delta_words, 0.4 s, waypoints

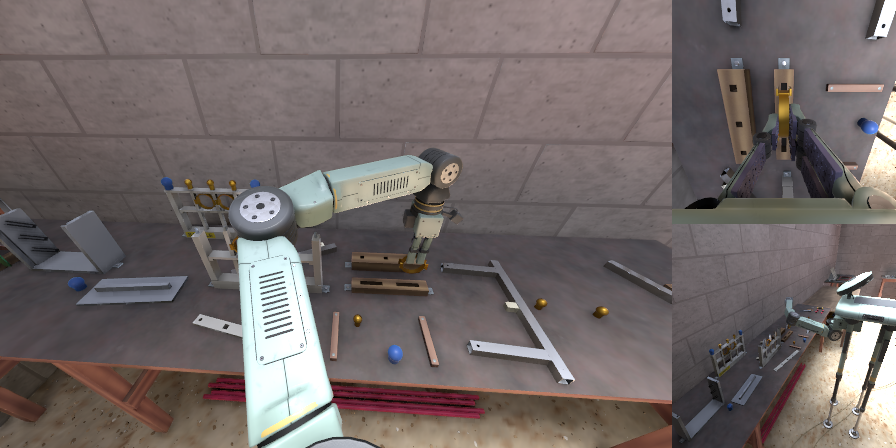R 214 414 452, 0 100 0, -6 0 -100, 11. Base. Head 4 35. Camera 558, 0 57 82, 100 0 0

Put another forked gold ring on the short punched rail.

R left 131 up 53 near 44 tipaway 0 close 11 B500500500
